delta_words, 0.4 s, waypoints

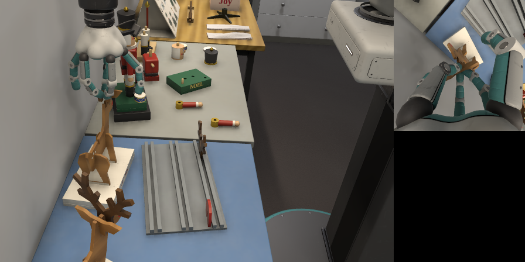R -179 437 773, 0 100 -7, -6 -7 -100, 5, tips 0 -5 146, 71 -24 146, 7 12 146, -6 11 144, -70 -23 147. Base. Camera 637, 3 57 82, 100 -6 0

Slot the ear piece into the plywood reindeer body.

R right 1 down 8 near 1 close 5t500516490i500500500m495489493r506487491l500500500 B500500500
